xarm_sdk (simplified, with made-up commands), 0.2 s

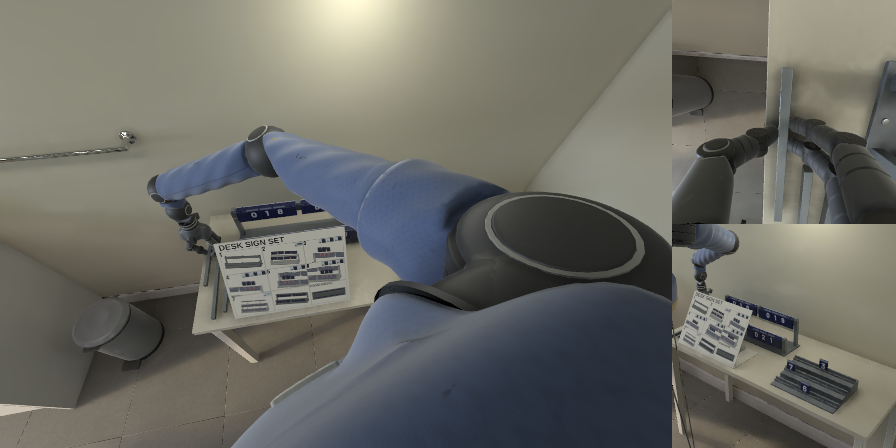R 901 -31 22, 0 0 -100, -51 -86 1, 10, tips 0 -18 176, 15 15 178, -15 15 178. Base. Head -41 52. Camera 115 -53 952, 46 -40 -79, -65 -76 0
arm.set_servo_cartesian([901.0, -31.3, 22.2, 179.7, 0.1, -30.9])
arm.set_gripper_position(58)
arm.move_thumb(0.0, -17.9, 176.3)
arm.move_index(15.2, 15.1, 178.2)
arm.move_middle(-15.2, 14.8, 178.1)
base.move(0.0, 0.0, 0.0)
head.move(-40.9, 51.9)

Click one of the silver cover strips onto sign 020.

arm.set_servo_cartesian([900.8, -31.7, 19.8, 179.5, 0.1, -30.9])
arm.set_gripper_position(0)
arm.move_thumb(0.0, 13.1, 160.3)
arm.move_index(15.2, -8.9, 167.2)
arm.move_middle(-15.2, -6.2, 168.1)
head.move(-40.7, 51.9)
